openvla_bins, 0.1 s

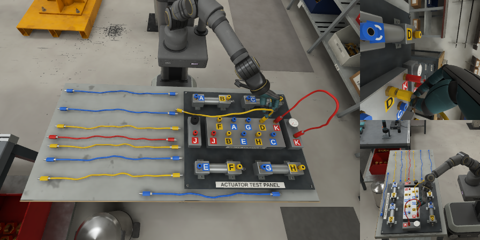R 344 -20 653, 10 92 37, 98 -16 13, 0, tips 11 33 104, 13 47 106, 5 38 53. Base. Camera 1482, 5 -44 -89

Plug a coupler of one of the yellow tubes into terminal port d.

127 129 129 128 128 128 0 128 128 128 128 128 128 128 128 128 128 128 128
